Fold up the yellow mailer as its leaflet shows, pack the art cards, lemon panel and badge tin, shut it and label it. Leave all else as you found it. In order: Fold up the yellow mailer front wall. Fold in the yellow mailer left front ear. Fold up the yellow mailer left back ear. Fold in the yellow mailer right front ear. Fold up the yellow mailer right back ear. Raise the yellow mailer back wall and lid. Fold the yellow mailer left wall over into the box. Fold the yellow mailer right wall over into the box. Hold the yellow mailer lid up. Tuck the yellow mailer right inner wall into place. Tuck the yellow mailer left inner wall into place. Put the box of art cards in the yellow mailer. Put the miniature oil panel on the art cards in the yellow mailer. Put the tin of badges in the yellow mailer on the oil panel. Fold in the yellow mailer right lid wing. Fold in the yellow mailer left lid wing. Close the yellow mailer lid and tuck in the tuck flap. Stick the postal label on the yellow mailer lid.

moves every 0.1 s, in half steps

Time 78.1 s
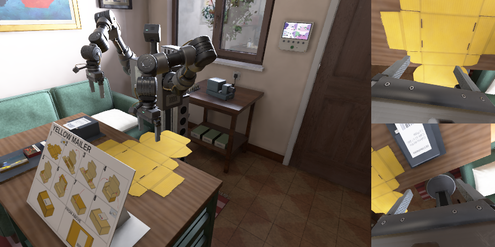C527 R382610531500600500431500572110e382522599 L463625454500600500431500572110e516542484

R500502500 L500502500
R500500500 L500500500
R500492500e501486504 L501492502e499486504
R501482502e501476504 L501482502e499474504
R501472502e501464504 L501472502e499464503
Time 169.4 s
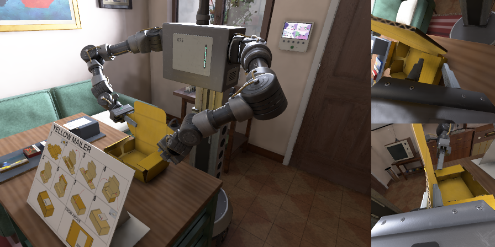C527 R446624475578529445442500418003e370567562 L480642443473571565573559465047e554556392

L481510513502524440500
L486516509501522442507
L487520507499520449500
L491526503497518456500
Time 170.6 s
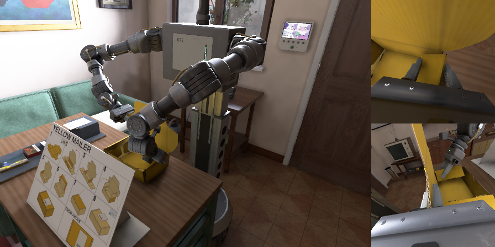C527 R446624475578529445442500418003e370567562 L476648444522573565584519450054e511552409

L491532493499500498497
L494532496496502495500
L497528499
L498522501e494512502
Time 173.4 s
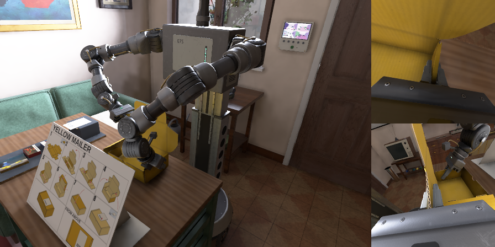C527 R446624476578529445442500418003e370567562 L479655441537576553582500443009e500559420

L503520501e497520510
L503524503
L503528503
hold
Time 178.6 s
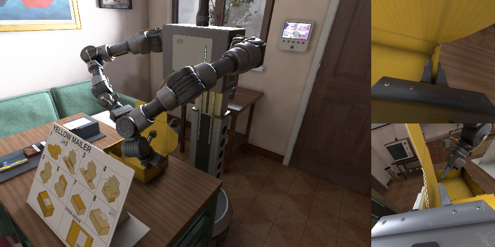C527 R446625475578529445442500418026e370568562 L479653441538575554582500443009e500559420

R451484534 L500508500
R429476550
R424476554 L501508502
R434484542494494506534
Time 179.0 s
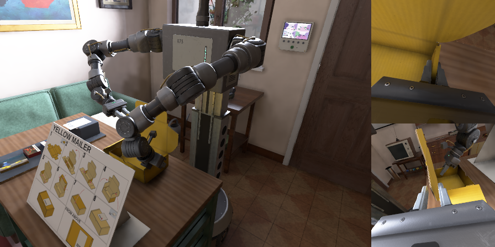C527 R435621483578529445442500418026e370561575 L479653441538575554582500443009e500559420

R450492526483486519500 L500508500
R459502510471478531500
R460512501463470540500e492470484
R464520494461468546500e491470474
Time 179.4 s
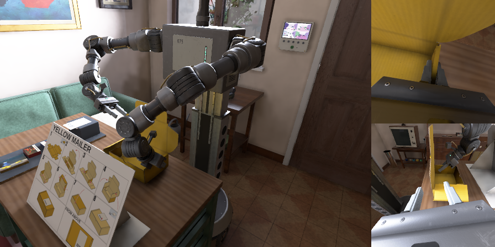C527 R424619489579534449454478414053e369555577 L479653441538575554582500443009e500559420

R469522490459466546500
R477524489459466546500
R483526489459468546500
R492530488459468546500
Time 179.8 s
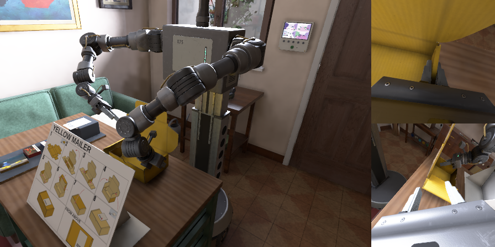C527 R418623487577546456489442419060e368551570 L479653441538575554582500443009e500559420

R497536486459466546500
R501544485459468546500
R504552486460468544500e499496473
R508562487463472539500e500508470
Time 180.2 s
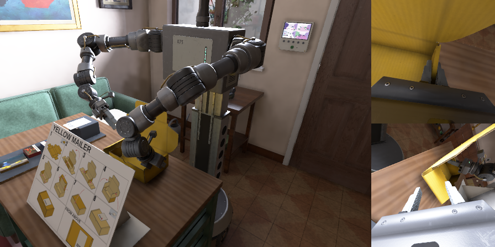C527 R418633484568560458534423446060e367551564 L479653441538575554582500443009e500559420

R512570485468478530500e503524471
R525568481476486517500e507548476
R543554470483494500500e510558475
R549532466494498489494
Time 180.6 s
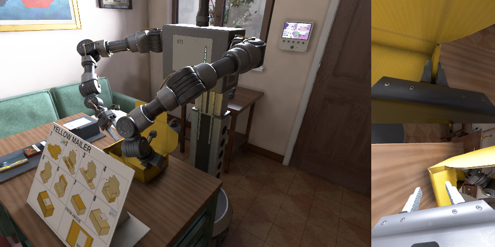C527 R424646479566560454549420466060e369561557 L479653441538575554582500443009e500559420

R543510470506496492500
R534494477517492494487
R529480481528488496500 L500508500
R528478484539484501500
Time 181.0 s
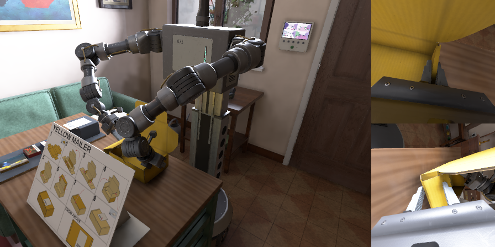C527 R431646475571559462546420462047e370562546 L479653441538575554582500443009e500559420

R528482484547480507500
R526490484553478511500
R522500484557476516500
R517508488557476518504
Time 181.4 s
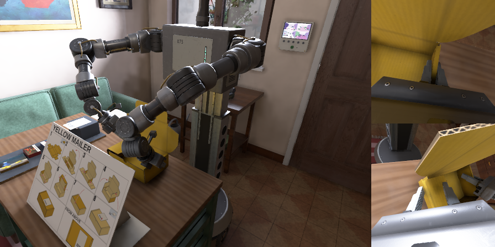C527 R437642471569572501559444443047e376553521 L479653441538575554582500443009e500559420

R513514489555478519500
R509520490549480519507
R506526492543482519500
R502524495529488515500
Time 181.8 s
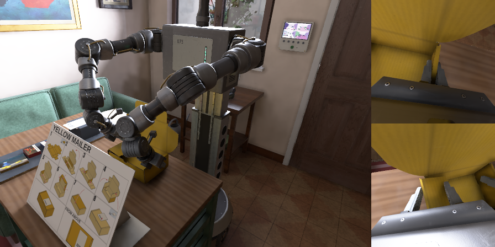C527 R439645470558574533572471437054e395551493 L479653441538575554582500443009e500559420

R501514497513494508500
hold
hold
hold
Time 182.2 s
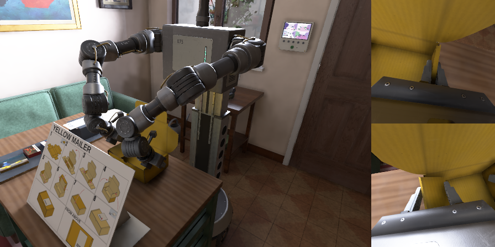C527 R439647469553573543576481438054e400551489 L479653441538575554582500443009e500559420

hold
R501504497
hold
R499506498
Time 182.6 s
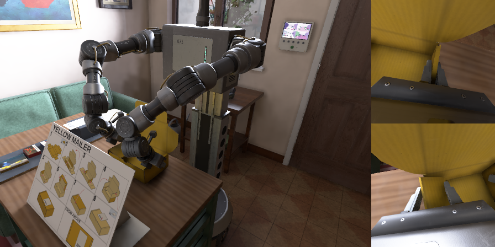C527 R439647469553573543576481438054e400551489 L479653441538575554582500443009e500559420

hold
R499504498
hold
R499504498
R500516494
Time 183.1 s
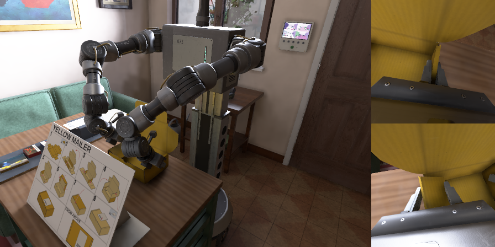C527 R439647469553573543576481438054e400552488 L479653441538575554582500443009e500559420

R500528489500500500497
R501532491501498502497e517524488
R501530496502496506500e519522489
R501526497e514518493
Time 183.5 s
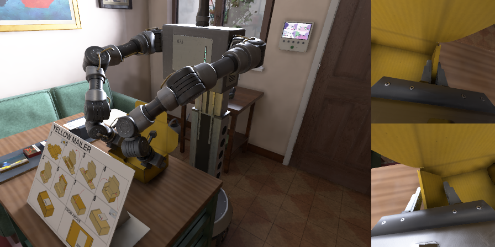C527 R439653468550574545578484439051e404557486 L479653441538575554582500443009e500559420

R500522500501500502500
R500518500
R500520500502500499504
R503522501501500497500
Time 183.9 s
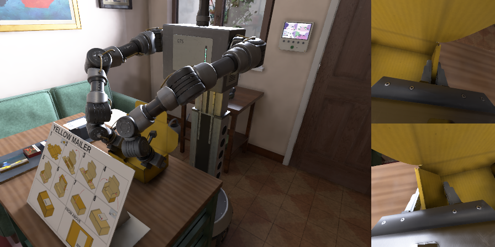C527 R439655467549575544578485439055e406559485 L479653441538575554582500443009e500559420

R504526501
R504526505
R504526505
R505526507
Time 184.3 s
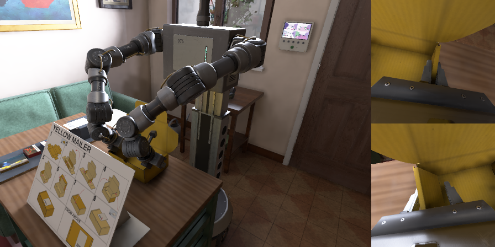C527 R439656467548577542578485439056e405559486 L479653441537575554582500443009e500559420

R503522508506500492492
R501508508508498493500
R495496510511496496477
R493492511514496497500
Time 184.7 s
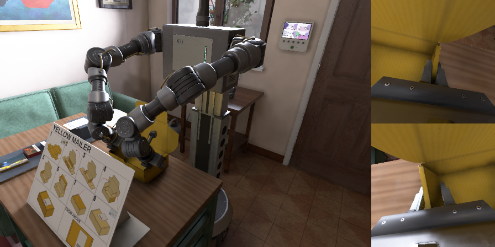C527 R438655468544578546580490441034e406558485 L479653440538575554582499443010e500559420

R495494510515498501478
R491496510513496508500
R492498507511494507490
R495500504508496504493
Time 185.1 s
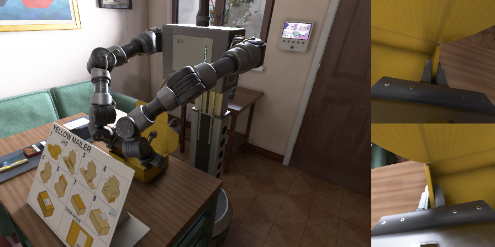C527 R436654470537576553582499443010e411557481 L479653440538575554582500443009e500559420

R499500503
hold
R501502502
R501508502501500497497
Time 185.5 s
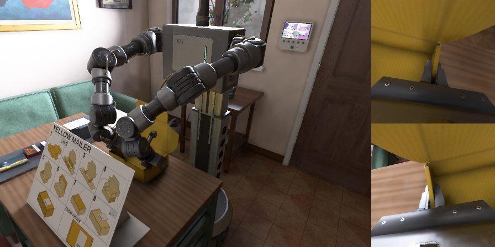C527 R435654470537576553582500443009e412557481 L479653440538575554582500443009e500559420

R501516502
R501520502e506520498
R501526504e505526502
R502530506e504524501
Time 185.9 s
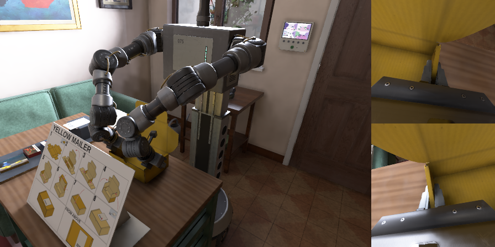C527 R435655470537576553582500443009e413559481 L479653441538575554582500443009e500560420

R502536506e505524502
hold
R503536508501500497510
hold
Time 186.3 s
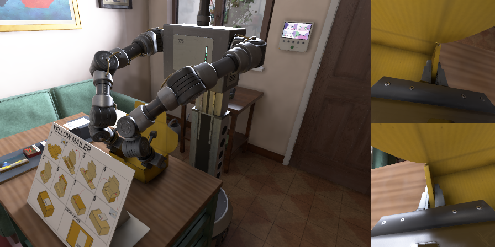C527 R435655470537576553582500443010e413561481 L479653441538575554582500443009e500560421

hold
R503534508
R504534511
R505534513510500492492
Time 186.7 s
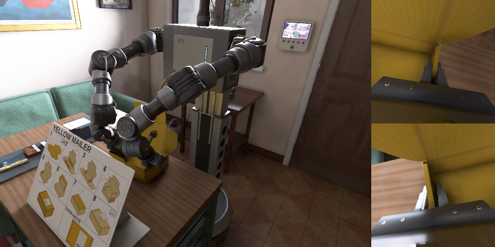C527 R435657469535580549582499443020e410561482 L479653441538575554582500443009e500560420

R505536515
hold
R496504495502500499500 L496506495
R497504497503500497507
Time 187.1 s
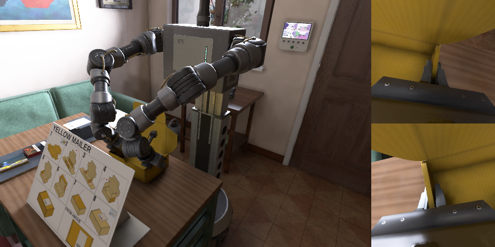C527 R434657468533583545582499442012e408560484 L479653440538575554582500443009e500560420

hold
L498506501
hold
hold
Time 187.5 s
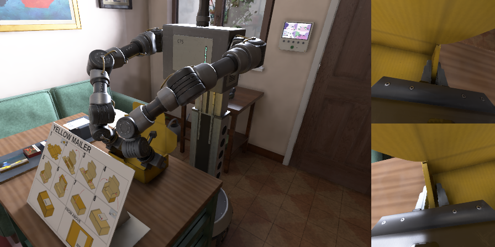C527 R435657468535580548582498442020e409560483 L479653440538575554582500443009e500559420

R502500512513498495500
R503492516520496491500
R506486511516496492500
R504486505
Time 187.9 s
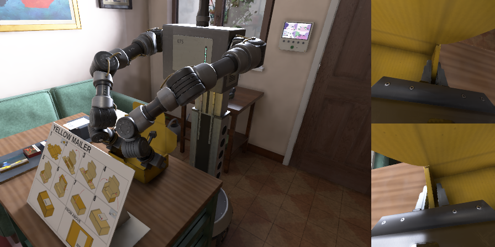C527 R436654470537574555583500444020e414561480 L479653440538575554582500443009e500559420

R499490503
hold
hold
R499502498
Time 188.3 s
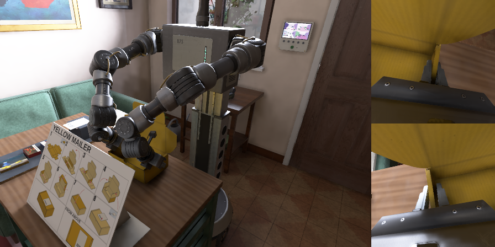C527 R435653470537574556583500444020e414559480 L479653440538575554582500443009e500559420

R499502498500500500509 L500506500500500500519
hold
hold
hold
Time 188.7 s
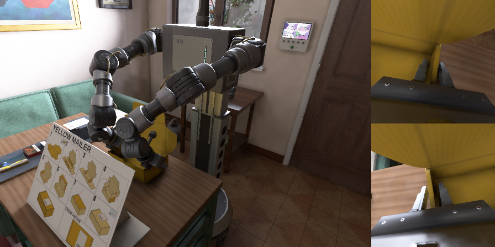C527 R435653470537574556583500444029e414559480 L479654440538575554582500443028e500560420

R499496498 L499496498
R493460492 L497460492
R482426485497504503540 L497424484500494500508
R459424487492520513540 L509422478498472501500
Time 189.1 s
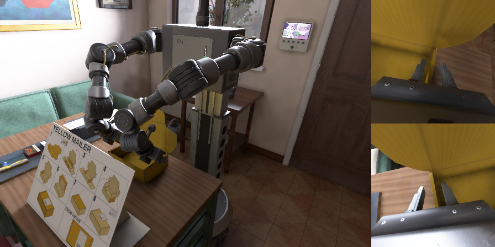C527 R433642468537576553581501442050e411553480 L478643438536575555584500446036e502553417

R439442490487538524540 L524440472496450499500
R423462493483550531540 L537458466496436499500
R414472492482554534529 L544468461496428499500
R411476495483556536500 L548474462496426499500
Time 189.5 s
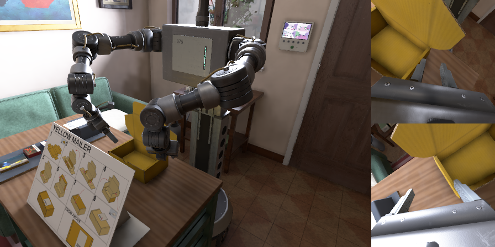C527 R416634466534589531554508416100e390543497 L486634431507578562600498491036e532550397

R412476497483556536506 L549476466497428499500
R407480501482554532500 L549478466497428499500e668506473
R403484507484552527500 L546478467496428499500e662500490
R397490515491548518500 L546478467496428499500
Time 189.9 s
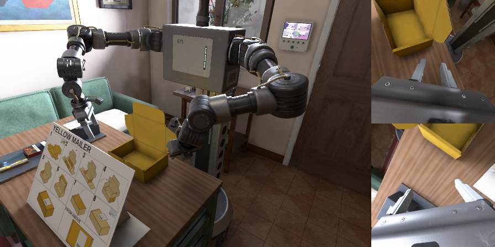C527 R396629467520598509515506401106e378538515 L496628423475580554590499543036e568553390

R393494523496544508500 L545478465496428499500
R390498526498542501500 L545480465497428499500
R389500528497542499500e481490547 L542480468497434499500
R385500530498542501500e485490537 L527488480497458499500
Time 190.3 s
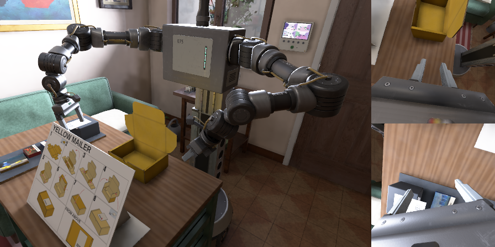C527 R375628472521598501487504401106e373538527 L505624417455582536562500578036e596553395

R385498530498542501500 L508496493500484500500
R385502528498542501500
R383502528498542501500
R385498528499542503500
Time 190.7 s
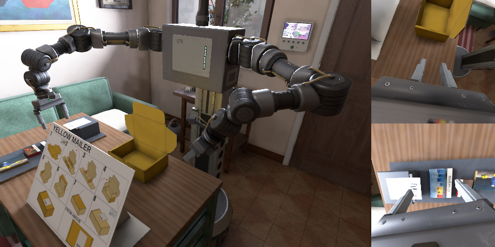C527 R351627478520598494457503410106e371539530 L506623416452582533556500583036e599553396

R395498528499540503500
R436500516499526503500
R476502504
hold
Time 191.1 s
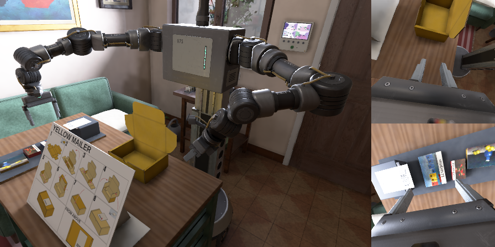C527 R336627482517598489441501420106e373542526 L506623416452582533556500583036e599553396

hold
hold
hold
R501502502
R499500503 L499504503
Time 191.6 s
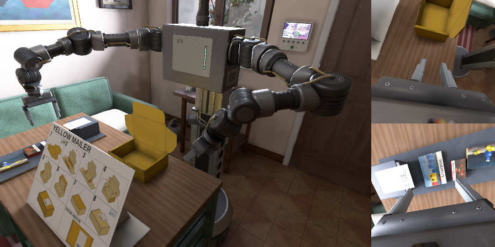C527 R336627482517598489441501419106e373542526 L506623416452582533556500583036e599553396

R499500503
hold
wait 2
R499502503 L498502501
R498502507 L496502499 B500500503
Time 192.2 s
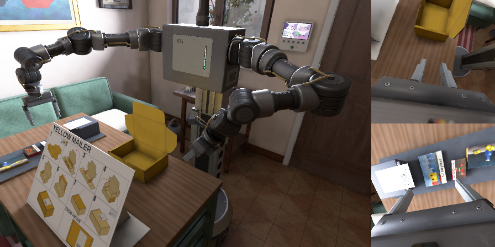C527 R336627483517598489441501419106e373542526 L506624416452582533556500583036e599553396

R497502510500502500500 L494502500498502501500 B500500506
R498502511 L494502502 B500500510
R497502516500502500500 L492502503500502500500 B500500513
R495502521500504500500 L486502503500504500500 B500500516
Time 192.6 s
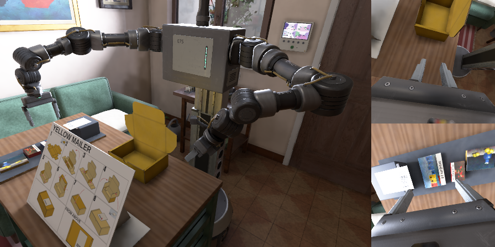C527 R337627480517598489442501419106e372542525 L507624416452582532555500583036e601553397

R492502530500506500500 L480500505500504500500 B500500517
R486502543500506500500 L474498509499506498500 B500500519
R481502553497506499500 L467498514499508498500 B500500521
R479504560497506499500 L462496518498508501500 B500500522
